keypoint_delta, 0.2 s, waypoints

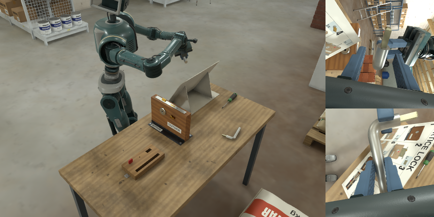R 135 767 1556, 19 82 55, 95 -30 12, 18. L 150 764 1631, 6 8 -99, -27 -96 -10, 47. Base. Camera 1131, 0 60 80, 100 0 0

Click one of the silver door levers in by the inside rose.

R500500500516494502483504498 L500497500500505499500504501
